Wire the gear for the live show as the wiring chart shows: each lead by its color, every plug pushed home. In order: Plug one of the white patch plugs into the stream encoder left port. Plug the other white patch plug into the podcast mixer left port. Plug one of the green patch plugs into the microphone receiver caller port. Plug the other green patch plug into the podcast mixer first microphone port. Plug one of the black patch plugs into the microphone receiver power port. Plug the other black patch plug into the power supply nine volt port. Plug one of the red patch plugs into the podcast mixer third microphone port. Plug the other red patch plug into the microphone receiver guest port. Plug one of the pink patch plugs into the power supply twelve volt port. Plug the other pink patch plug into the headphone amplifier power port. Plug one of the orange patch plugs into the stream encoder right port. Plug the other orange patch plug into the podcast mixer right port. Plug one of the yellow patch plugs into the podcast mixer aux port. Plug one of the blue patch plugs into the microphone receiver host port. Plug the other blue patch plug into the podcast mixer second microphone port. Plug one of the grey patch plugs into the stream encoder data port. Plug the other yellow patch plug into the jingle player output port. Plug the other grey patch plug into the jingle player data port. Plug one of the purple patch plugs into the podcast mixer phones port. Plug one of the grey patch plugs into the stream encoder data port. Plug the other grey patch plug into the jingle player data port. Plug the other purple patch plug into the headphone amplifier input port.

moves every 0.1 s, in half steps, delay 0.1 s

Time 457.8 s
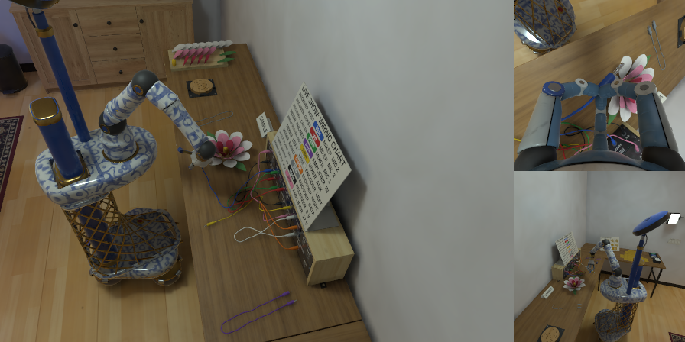C548 R457812543481581555570472566001t500492633i506503629m493507634e414707537

R539470484502540499500
R539474484502538499500
R538476482500538500500m511491491
R540478481500540500500
R541482483502540499500
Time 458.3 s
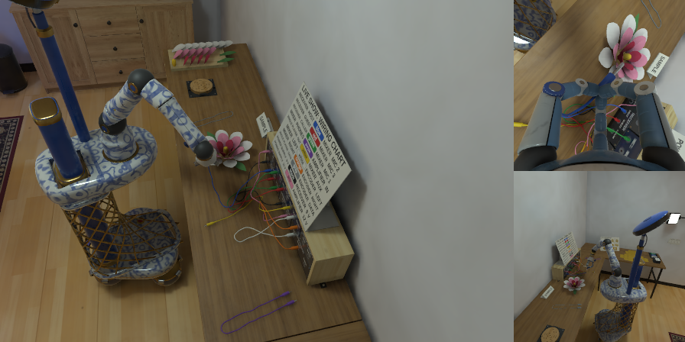C548 R469804538504581558590472533001t500492633i506503630m493507634e411705536

R541486483502540499500
R540490481502540499500t500509494
R539494484501538497500t500510493i494497495m512490489
R539498484501538497500t500511492i492496494m513489488
R539500484501540497500t500512491i491495493m515488486
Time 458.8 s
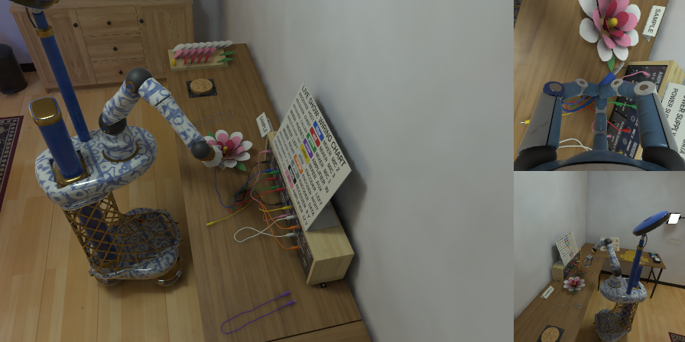C548 R479802534523580555596471503001t500492633i506504630m493507634e410704536

R538504482500540500500
R538508482500538500500
R538512482501538497500
R540514481501540497500
R540516481499540498500
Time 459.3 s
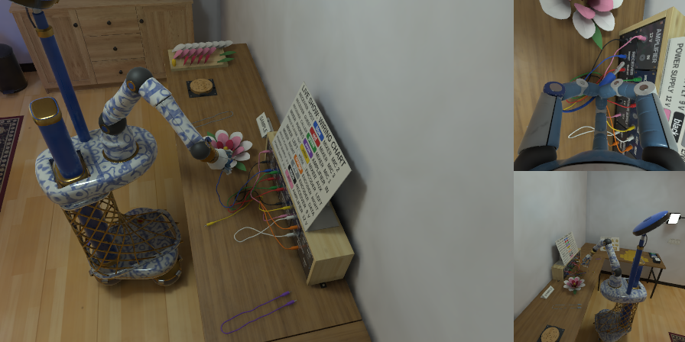C548 R491804528543579543589471466000t500492633i506504630m494507634e411705537

R539518484499540498500
R539522484499540498500
R539524484499540498500
R541524483499540498500
R543528484499538498500
